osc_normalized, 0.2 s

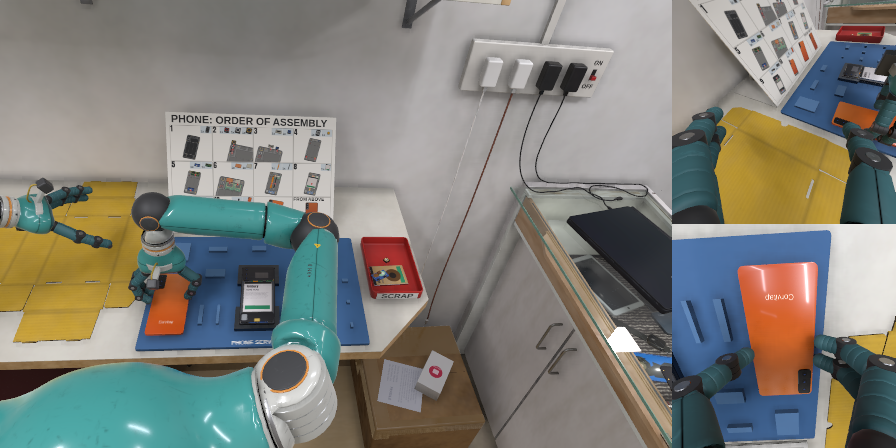R 450 -19 38, 0 1 -100, 9 100 1, 63, tips 0 -41 140, 12 39 141, -12 39 141. L 580 127 154, 43 -75 -50, -90 -40 -18, 126, tips 0 75 145, 12 -74 147, -12 -74 147. Base. Camera -247 -166 849, 73 -21 -65, -19 -98 11

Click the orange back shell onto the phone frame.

[0.001, 0.003, -0.041, 0.000, 0.000, 0.000, 0.01, 0.000, 0.000, 0.000, 0.000, 0.000, 0.000, 0.000, 0.000, 0.000, 0.000, 0.000, 0.000, 0.000, 0.000, 0.000, -1.00, 0.000, 0.000, 0.000, 0.000, 0.000, 0.000, 0.000, 0.000, 0.000, 0.000, 0.000, 0.000]
